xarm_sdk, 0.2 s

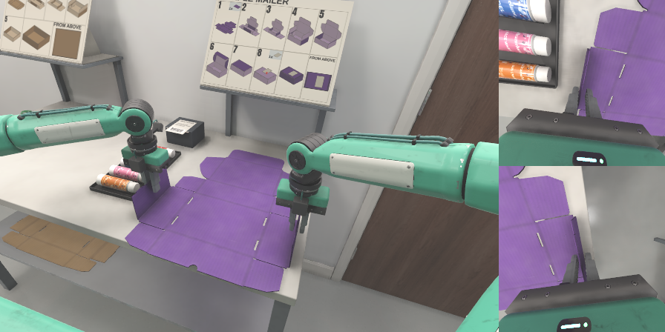R 570 -214 60, 0 -6 -100, -2 -100 6, 14. L 576 199 61, 0 -3 -100, -2 -100 3, 14. Base. Camera 108 -194 521, 81 20 -55, 28 -96 7
right.set_servo_cartesian([570.4, -213.9, 60.4, 176.8, -0.3, -1.2])
right.set_gripper_position(110)
left.set_servo_cartesian([576.0, 198.5, 60.7, 178.2, -0.1, -1.2])
left.set_gripper_position(110)
base.move(0.0, 0.0, 0.0)

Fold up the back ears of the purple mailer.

right.set_servo_cartesian([570.0, -213.0, 68.9, 176.7, -0.3, -1.2])
left.set_servo_cartesian([576.1, 199.3, 69.7, 178.1, -0.1, -1.1])
base.move(0.0, 0.1, 0.0)
